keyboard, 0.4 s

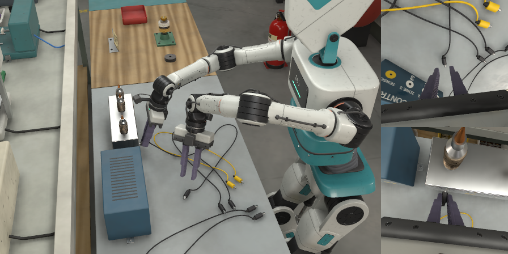R -192 1193 1414, -32 95 -6, -18 0 98, 15. L -23 1164 1200, -14 94 -31, 91 0 -41, 29. Base. Camera 2052, -1 62 78, 100 1 0

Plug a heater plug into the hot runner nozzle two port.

R> a11 s2 x15
